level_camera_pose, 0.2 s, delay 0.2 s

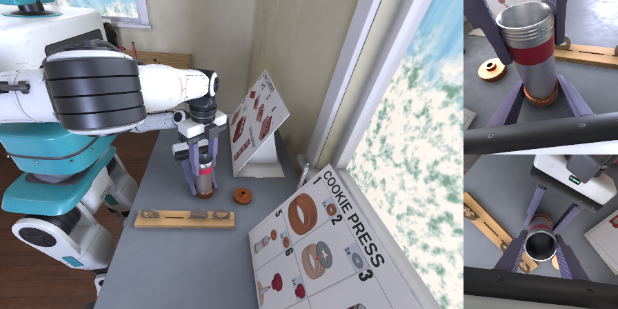R -56 451 512, 0 100 -1, 72 0 69, 52. L -56 547 512, 35 57 -74, -90 0 -43, 61. Base. Camera 1368, 4 61 79, 100 -6 0
R486613378500600499572500569052 L486637378535557426410500457061 B500500500

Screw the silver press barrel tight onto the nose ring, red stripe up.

R486613378500600500599500511044 L486637378535557426410500457051
